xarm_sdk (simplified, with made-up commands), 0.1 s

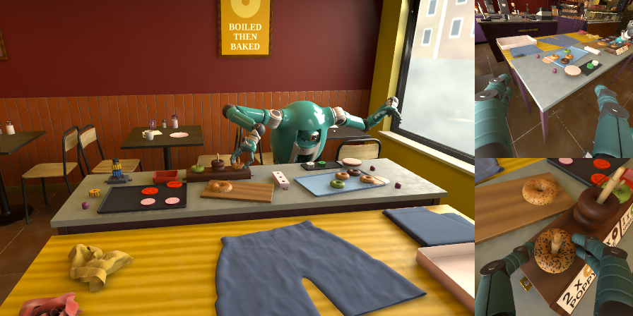R 546 -554 928, 48 -57 -67, -71 -70 10, 58, tips 0 -38 146, 12 36 147, -12 40 147. L 341 435 1089, 72 -61 -32, -64 -77 1, 126, tips 0 75 145, 12 -74 147, -12 -74 147. Base. Camera 2092 -844 1514, -93 17 -33, 18 98 0
right.set_servo_cartesian([545.9, -554.3, 928.2, 171.8, -47.4, -39.1])
right.set_gripper_position(394)
right.move_thumb(0.0, -37.8, 145.6)
right.move_index(11.5, 35.6, 146.5)
right.move_middle(-11.5, 39.9, 146.9)
left.set_servo_cartesian([341.2, 435.4, 1088.8, 178.7, -71.2, -38.7])
left.set_gripper_position(850)
left.move_thumb(0.0, 75.1, 145.4)
left.move_index(11.5, -74.1, 146.5)
left.move_middle(-11.5, -74.1, 146.5)
base.move(0.0, 0.0, 0.0)

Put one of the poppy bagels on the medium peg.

right.set_servo_cartesian([546.0, -553.8, 928.7, 171.8, -47.3, -39.1])
right.set_gripper_position(437)
right.move_thumb(0.0, -41.8, 145.6)
right.move_index(11.5, 39.6, 146.5)
right.move_middle(-11.5, 42.9, 146.9)
left.set_servo_cartesian([341.2, 435.4, 1088.7, 178.7, -71.2, -38.7])
base.move(0.1, 0.0, 0.0)
